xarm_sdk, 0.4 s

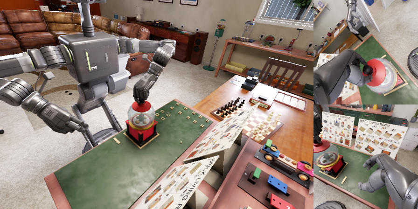R 413 -291 242, -4 54 -84, 100 9 0, 49, tips 15 15 125, 24 79 126, 6 79 126, -10 40 66, -22 39 59. L 473 -8 265, 0 1 -100, 6 100 1, 19, tips 16 -24 125, 15 -70 125, 7 -45 63, -10 -43 56, -22 -42 51. Base. Camera 918 -409 680, -53 61 -59, 72 69 7
right.set_servo_cartesian([413.3, -290.9, 241.7, 179.8, -32.8, 95.1])
right.set_gripper_position(434)
right.move_thumb(15.1, 14.7, 124.6)
right.move_index(23.7, 78.8, 125.7)
right.move_middle(6.3, 78.5, 125.7)
right.move_ring(-10.1, 40.4, 66.4)
right.move_little(-21.8, 39.1, 59.3)
left.set_servo_cartesian([473.0, -7.9, 265.5, 179.4, -0.1, 176.8])
left.set_gripper_position(167)
left.move_thumb(15.6, -23.9, 124.5)
left.move_index(14.8, -70.5, 125.4)
left.move_middle(6.7, -45.1, 62.8)
left.move_ring(-10.0, -43.0, 56.1)
left.move_little(-22.1, -41.9, 51.3)
base.move(0.0, 0.0, 0.0)

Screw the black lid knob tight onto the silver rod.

right.set_servo_cartesian([413.2, -292.2, 241.3, 179.7, -32.8, 95.1])
right.set_gripper_position(438)
right.move_thumb(15.0, 14.6, 124.7)
right.move_index(23.6, 78.8, 125.6)
right.move_middle(6.2, 78.6, 125.6)
right.move_ring(-10.2, 40.5, 65.9)
right.move_little(-21.5, 39.0, 59.3)
left.set_servo_cartesian([472.3, -9.3, 266.2, 180.0, 0.1, 219.0])
left.set_gripper_position(168)
left.move_thumb(15.6, -23.3, 124.6)
left.move_index(14.8, -70.9, 125.4)
left.move_middle(6.7, -44.3, 69.3)
left.move_ring(-9.9, -41.1, 63.7)
left.move_little(-22.2, -40.0, 56.4)
